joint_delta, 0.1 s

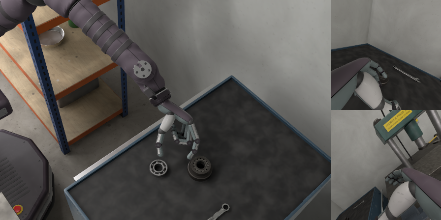R joints 47 -18 34 147 129 44 -75, 478 -89 188, 52 83 -22, 86 -51 7, 114, tips 15 -24 137, 21 109 141, 4 109 141, -13 110 136, -28 111 118. L joints 37 29 17 79 30 14 0, 732 474 69, 56 -55 -62, -70 -71 0, 43, tips 15 -1 140, 15 -83 141, 7 -35 80, -9 -32 70, -22 -32 62. Torso joints 509. Camera 1091 52 1048, -41 41 -81, 65 76 6

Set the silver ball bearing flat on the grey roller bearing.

L547473561573539465439508t500505500i500495500m500500500r500500500l500500500
